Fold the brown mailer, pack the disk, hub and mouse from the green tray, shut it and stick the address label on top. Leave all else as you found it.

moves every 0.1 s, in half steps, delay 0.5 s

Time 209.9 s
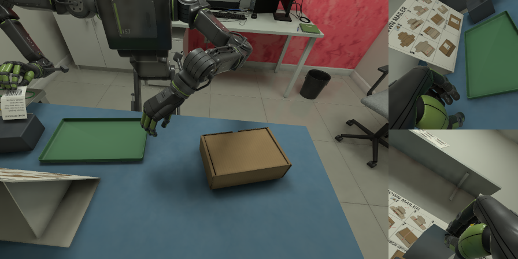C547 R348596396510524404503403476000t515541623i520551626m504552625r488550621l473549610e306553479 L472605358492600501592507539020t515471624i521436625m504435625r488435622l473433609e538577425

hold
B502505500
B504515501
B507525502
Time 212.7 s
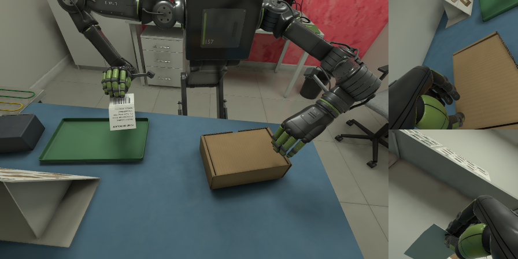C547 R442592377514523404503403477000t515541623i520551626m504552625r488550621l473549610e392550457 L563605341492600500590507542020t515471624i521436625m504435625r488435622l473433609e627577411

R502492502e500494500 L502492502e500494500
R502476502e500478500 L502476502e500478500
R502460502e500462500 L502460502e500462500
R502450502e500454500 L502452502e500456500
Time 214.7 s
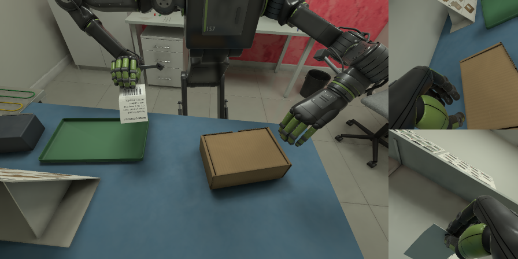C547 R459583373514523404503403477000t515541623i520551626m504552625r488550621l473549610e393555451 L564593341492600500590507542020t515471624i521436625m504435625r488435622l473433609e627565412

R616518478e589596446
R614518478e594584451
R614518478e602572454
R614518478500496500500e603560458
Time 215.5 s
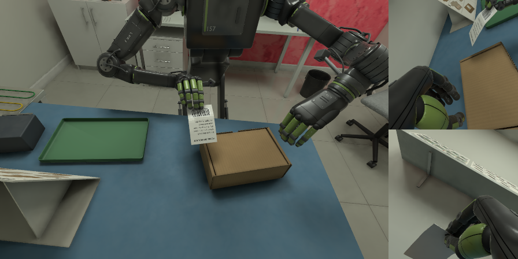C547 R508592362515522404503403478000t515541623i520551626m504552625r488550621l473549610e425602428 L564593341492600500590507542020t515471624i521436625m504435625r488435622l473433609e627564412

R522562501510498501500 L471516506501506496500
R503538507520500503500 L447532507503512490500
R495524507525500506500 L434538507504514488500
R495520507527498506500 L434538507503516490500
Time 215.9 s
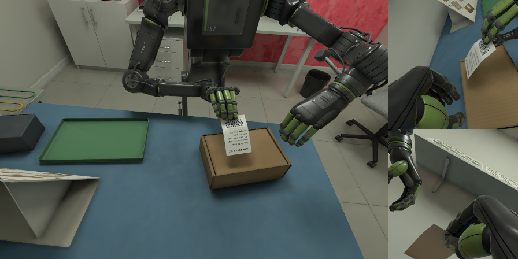C547 R531599357517522404504403478000t515541623i520551626m504552625r488550621l473549610e447611422 L564593341492600500590507542020t515471624i521436625m504435625r488435622l473433609e627564412

R497520504530500504500 L440542512503516490500
R500520502532500505500 L445546516501514490500
R501510504521500505500 L458552524501514490500
L470556528503514492500
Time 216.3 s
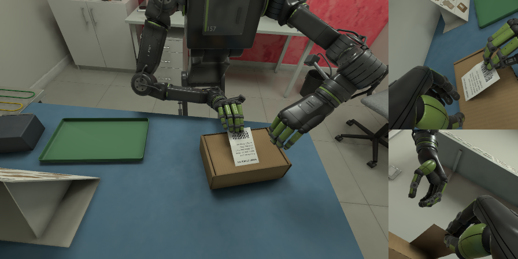C547 R534609357516532407505405469000t515541623i520551625m504552625r488550621l473549610e450614424 L557598342496600502593503537020t515471624i521436625m504435625r488435622l473433609e624566409

R500498502 L483548520503510494500
L494538511
L499520506
R500498502
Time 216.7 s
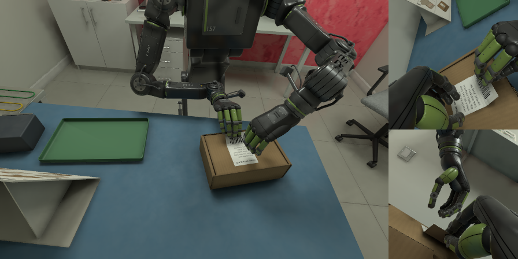C547 R534615358515553416509415448000t515541624i520551626m504552625r488550621l473549610e449614426 L543609345505600505597494525020t515471624i521436625m504435625r488435622l473433609e612569404

Li500497501
hold
Rt501508498i500493498m500497499 L503508505
R500494500t500503499i500498499m500499499 L503494505i500496502m500497502e504490499
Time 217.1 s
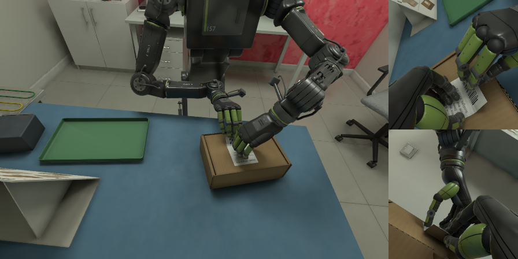C547 R534615358514553417509415447000t515540624i520551625m504552625r488550621l473549610e449614426 L541616348507600505598492521018t515471624i521437625m504437624r488435622l473433609e610573404

R500492498t500499500i500501500m500501500r500501500l500501500 L502480498500500500500
R500490498t500497500i500505500m500504500r500503500l500504500 L494482469496498512500
R500490500t500502499i500502500m500501500r500501500l500501500 L488496446495498523500i500501499m500500499
R500492498t500500499i500504500m500502500r500502500l500502500 L490514460497500518500i500502499m500501499
R500492498t500496500i500508500m500505500r500506500l500504500 L496522485
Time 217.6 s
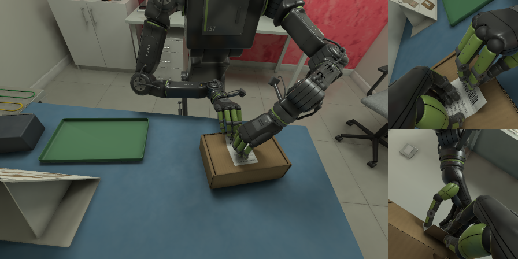C547 R534615358514553417509415448000t515540624i521551626m504552625r488551621l473549610e449614426 L541616348507600505598492521019t515471624i521437625m504436624r488435622l473433609e610573404

R500490498t500488500i500519499m500512500r500512500l500517500 L498514500
R500490500t500492500i500512499m500506500r500507501l500510500 L501510504498500500500
R500492498t500486500i501512500m500509501r500510501l500509500
R501492496t500488499m500506500r500507500l500508500e499494490
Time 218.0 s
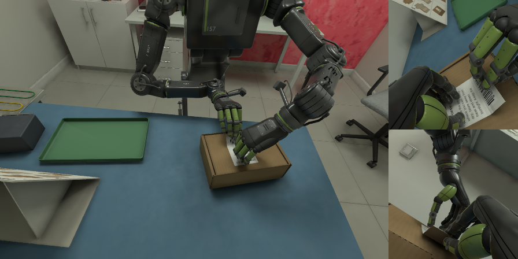C547 R534613357514553417509415447000t515537624i520550625m504554625r488552621l473551610e449614425 L539615340497600503598502521021t515471624i521434626m504434625r488435622l473433609e608572403

R501492496t500486499i500506500m500508500r500509500l500509500
R500492498t500489500i500505500m500506500r500507500l500509499
R500492498t500491500i500505500m500506500r500506500l499506499 Lt499501501
R500490498t500492500i500506500m500506500r500506500l499506500
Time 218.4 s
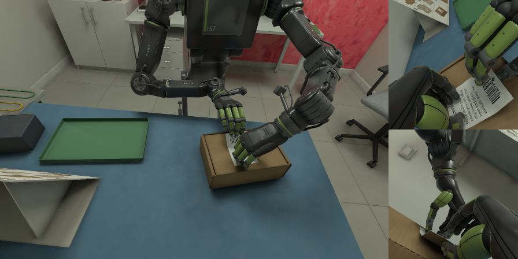C547 R534612357514553417509415448023t515527624i520565625m504563625r488563622l473564610e450614424 L539617339496600502598504521020t515471624i521435625m504435625r488435622l473433609e606574403

R500492498
R500492500t500498500l500503500
R499492510t500501500
R495494518t500505501
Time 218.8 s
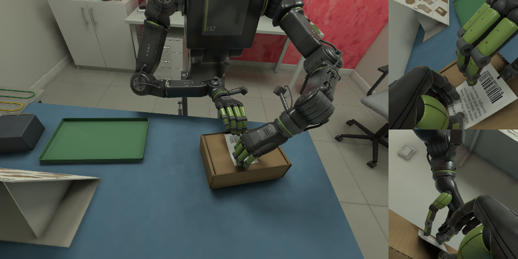C547 R534610356514553417509415448044t515513623i521572625m504571625r488572622l473574609e450613423 L539617339496600503598504521020t516471624i521435625m504435625r488435622l473433609e606574403

R495496521t500508501 Lt498501500
R495494521t500508501
R495494521
R495494520
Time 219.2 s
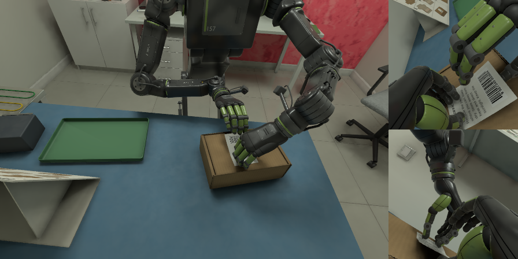C547 R534609356514553417509415448054t515508623i521577625m504577625r488577622l472579609e450613422 L539616339496600503598504521020t516471624i521435625m504435625r488435622l473433609e606574403

R498498514 Lt498502501
R499498506
hold
hold
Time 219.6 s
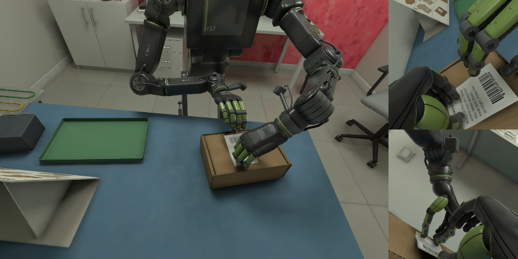C547 R533608360515553417509415448046t515516625i521577625m504577625r488577622l472580609e449614425 L539616339496600503598503521020t515471624i521435625m504435625r488435622l473433609e606574403

Lt498502500
hold
R484490502500498500500t500498500i500502500m500503500r500503500l500502500
R451472505500494500500e442474498
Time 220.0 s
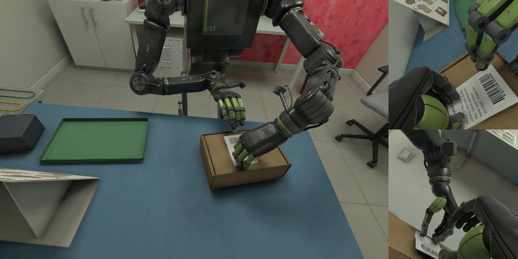C547 R533608362514553417509415448045t515517625i521577625m504577625r488577622l472580609e448614426 L539616339496600503598504521020t515471625i521435625m504435625r488435622l473433609e606574403

R427468502502492500500t500496500i500504500m500504500r500504500l500504500e415460500 L500500502
R417478488502492500500e406450507 L500486502
R416486478502494500500t500495500i500504500m500504500r500504500l500503500e408444511 L497478520
R417488476502494500500i500503500l500503500e411438516 L492484555t501500500
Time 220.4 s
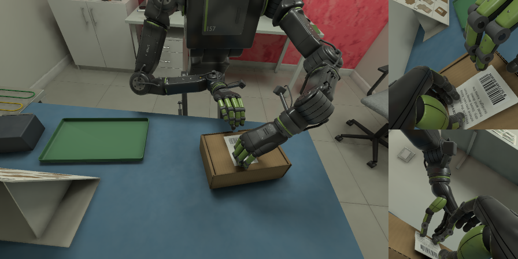C547 R533607362515553417510415448045t515517625i521577625m504577625r488577622l472580609e448614426 L539616339496600503598504521020t515471624i521435625m504435625r488435622l473433609e606574403

R419490476502492500500t500495500i500504500m500504500r500504500l501501501e416432520 L489496579t501499500
R419492474500492500500i500503500l501501501e424430523 L488500585
R419492472500494500500t500495500i500505500m500504500r500504500l500504499e432428527 L489508565t501499500
R417494470502494500500t500497500i500503500 L495522532
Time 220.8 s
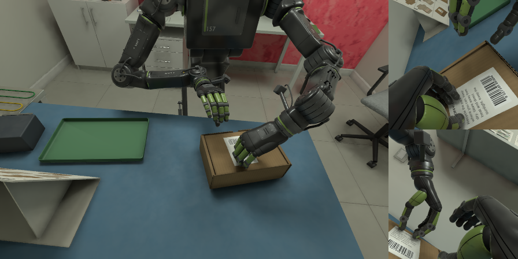C547 R515602359519555418513416447054t515513625i521581625m504582625r488582622l472584609e427603427 L538614340496600503598503521022t513472625i521435625m504435625r488435622l473433609e607573403

R437494477i500502500 L499520506
R471498492502498500500m500501500 L502510500
L502506502
R502498500
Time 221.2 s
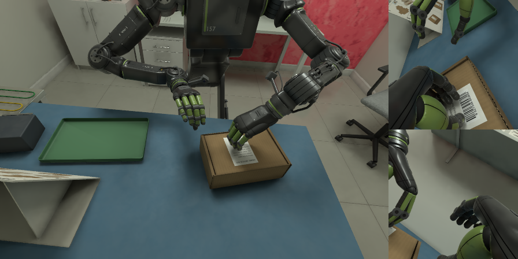C547 R497600354524555420516417447063t515508625i521586625m504586625r488586622l473588610e410588432 L536615356496600502598503521021t514472625i521435625m504435625r488435622l473433609e616577409

hold
Lt499499499
hold
Rt500492500i500508500m500508500r500508500l500507498 L504482503500496502500t499502500i500497500m500497500r500497500l500497500
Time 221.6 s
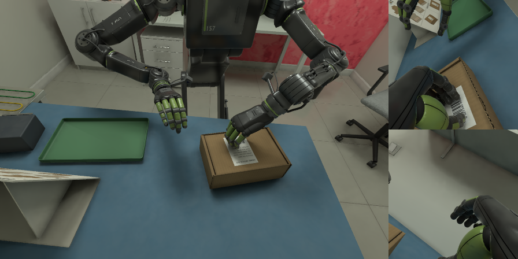C547 R488600351526556422517417446067t515506625i521588625m504588625r488588622l473587610e405581435 L536617357496600502598503521021t515472625i521435625m504435625r488435622l473433609e616577409

L508442503497484504500t499503500
Rl499507497 L530420504495476505500t500506500i500494500m500495500r500495500l500495500
Rr500502500l499506498 L563432511495474505500i500496500r500496500
Rl499505498 L589452517495474505500t501506500i500494500m500494500r500494500l500494500e578478549
L596464518495474505500m500496500r500496500l500496500e578480560
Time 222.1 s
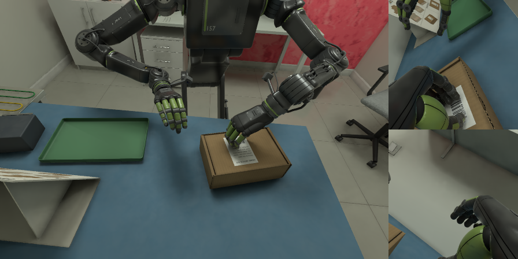C547 R488600351525556421517417446068t515506625i521588625m504588625r488588622l473587610e405581435 L536617357496600503598503522021t515472624i521435625m504435625r488435622l473432609e617577409

L597468516495476505500t500505500i500495500m500494500r500495500l500494500e572482565
L597470516497476506500
R500498502 L597472516497476504500t500506500i500495500m500494500r500494500l500494500
L597472516495476503500i500496500
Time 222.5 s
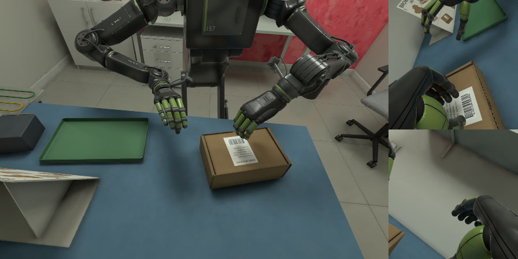C547 R488600351526556421517417446083t515498625i521596625m504596625r488596622l473594608e404581435 L545603358493600499592507538032t515477624i521429625m504430625r488429622l473427609e630572416

L597470516495476503500t500506500i500494500m500495500r500494500l500495500
L596470518497474506500
L575478515497480504500
L535490507
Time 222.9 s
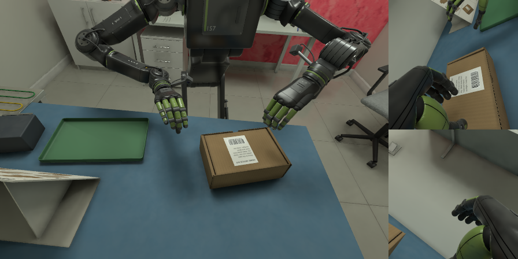C547 R488600351525556421517417446083t515498625i521596625m504596625r488596622l473596607e404581435 L563597361489599494584512553043t515482624i521424626m504424625r488424622l473421609e641569427

L506496501
hold
hold
hold
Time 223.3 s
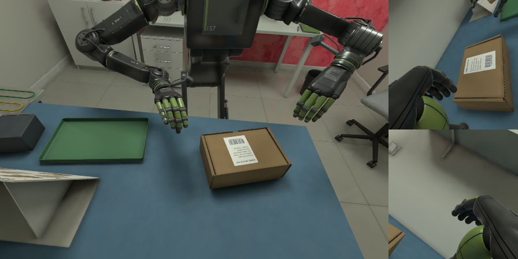C547 R489600351525556421517417446083t515498625i521596625m504596625r488596622l473596607e404581435 L584591364488599489572517567055t515488624i521418626m504418625r488417622l473415609e652564444

hold
L499498504
hold
R500498502
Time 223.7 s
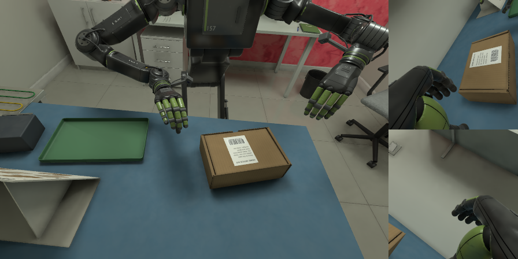C547 R488600350525556421517417446083t515498625i521596625m504596625r488596622l473596607e405581435 L589590364488598488570517570056t515489624i521417626m504418625r488417622l473415609e654562447

hold
hold
hold
hold
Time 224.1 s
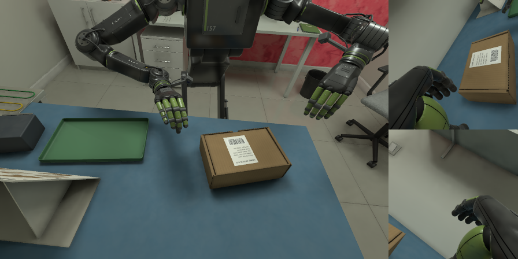C547 R489600351525556421517417446083t515498625i521596625m504596625r488596622l473596607e405581435 L589590365488598488570517570056t515489624i521417626m504418625r488417622l473415609e654562448

hold
hold
hold
hold
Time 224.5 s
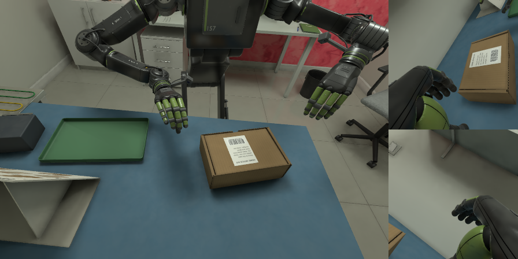C547 R489600351525556421517417446083t515498625i521596625m504596625r488596622l473596607e405581435 L589590365488598488570517570056t515489624i521417626m504418625r488417622l473415609e654562448

hold
hold
hold
hold
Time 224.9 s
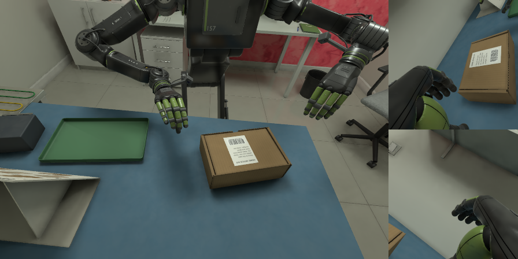C547 R489600351525556421517417446083t515498625i521596625m504596625r488596622l473596607e405581435 L589590365488598488570517570056t515489624i521417626m504418625r488417622l473415609e654562448

done
